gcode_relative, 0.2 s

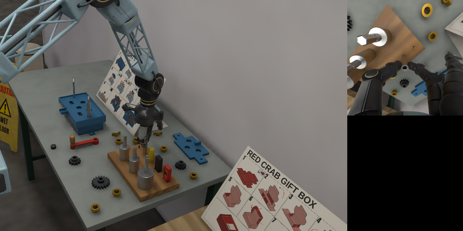R 732 166 100, 3 3 -100, 74 67 4, 11, tips 0 -20 175, 30 106 171, 0 15 177, -30 107 171. Base. Camera 86 -879 973, 51 69 -52, 83 -54 10

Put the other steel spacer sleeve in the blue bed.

G91 G1 X-1.2 Y2.7 Z19.1 A0.0 B0.0 C0.0 S0.0
M100 (index) 0.0 -3.8 1.3
M100 (ring) 0.0 -4.4 2.4
